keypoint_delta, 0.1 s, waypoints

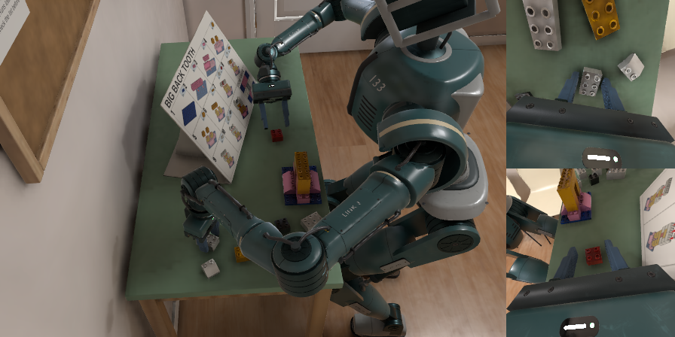R 38 925 971, 13 51 -85, -99 1 -14, 51. L -136 951 602, 0 100 -1, -45 -1 -89, 43. Base. Camera 1694, -2 76 65, 100 3 0

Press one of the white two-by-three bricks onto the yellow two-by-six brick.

R500500500500501500500500500 L499503500513500521491499479 B500500500
